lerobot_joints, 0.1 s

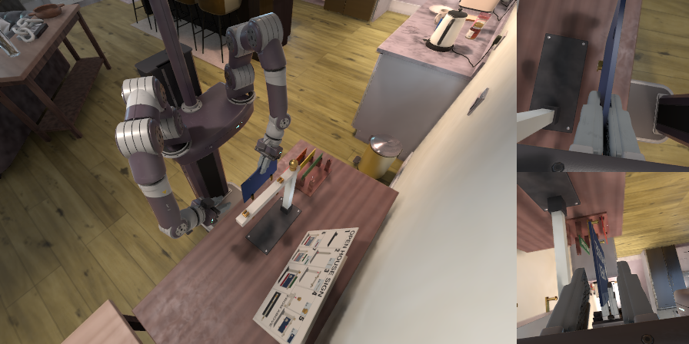R joints 39 19 61 82 -136 -67 15, 321 -215 299, 0 82 -57, -100 0 0, 32. L joints -18 16 35 115 82 28 29, 336 -9 307, 0 -49 -87, -100 0 0, 9. Torso joints 848. Base. Camera 698 -434 1071, -39 43 -81, 77 64 -2
{"right_j1.pos": 38.5, "right_j2.pos": 19.3, "right_j3.pos": 60.7, "right_j4.pos": 82.0, "right_j5.pos": -136.0, "right_j6.pos": -67.1, "right_j7.pos": 15.3, "right_grip.pos": 34, "left_j1.pos": -17.6, "left_j2.pos": 16.5, "left_j3.pos": 34.6, "left_j4.pos": 115.1, "left_j5.pos": 82.1, "left_j6.pos": 28.0, "left_j7.pos": 28.7, "left_grip.pos": 9, "t1.pos": 848.5, "forward.pos": 0.0, "left.pos": 0.0, "turn_left.pos": 0.0}

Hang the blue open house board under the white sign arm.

{"right_j1.pos": 31.3, "right_j2.pos": 17.1, "right_j3.pos": 62.2, "right_j4.pos": 84.5, "right_j5.pos": -128.6, "right_j6.pos": -64.3, "right_j7.pos": 15.2, "right_grip.pos": 34, "left_j1.pos": -17.6, "left_j2.pos": 16.4, "left_j3.pos": 34.6, "left_j4.pos": 115.1, "left_j5.pos": 82.2, "left_j6.pos": 28.0, "left_j7.pos": 28.6, "left_grip.pos": 0, "t1.pos": 848.5, "forward.pos": 0.0, "left.pos": -0.1, "turn_left.pos": 0.0}
